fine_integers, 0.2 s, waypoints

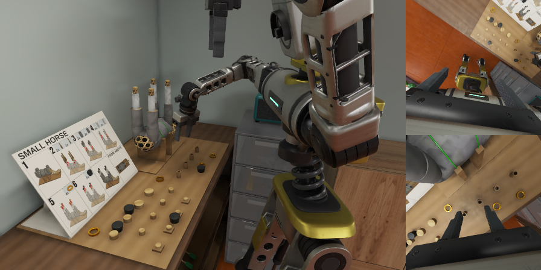R 351 -419 166, 15 -16 -98, -73 -69 0, 50. L 274 56 582, 0 0 -100, 0 -100 0, 110. Base. Camera 333 674 648, -6 -92 -40, -100 5 3
35067,-41885,16566,27890,-12007,3093,4982,27352,5576,58199,31405,6,7,11000,0,0,0

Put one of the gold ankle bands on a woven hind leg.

36668,-38534,12865,28058,-11653,3246,4982,27381,5578,58190,31401,7,-1,11000,0,1,1
